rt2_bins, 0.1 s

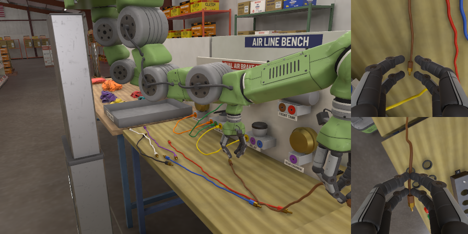R 280 -701 1064, 0 0 -100, 93 -38 0, 0, tips 19 -6 147, 18 8 148, -18 9 148, -18 -8 148. L 485 -118 869, 0 1 -100, -92 39 0, 18, tips 19 17 147, 18 -17 147, -18 -17 147, -18 17 147. Base. Camera -198 -974 1360, 42 86 -28, 89 -45 -4

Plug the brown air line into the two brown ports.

0 128 128 128 128 128 128 255 128 128 128 128 128 128 128 128 128 128 128 128 125 126 117 127 127 124 218 128 128 128 128 128 128 128 128 128 128 128 128 128 128 128
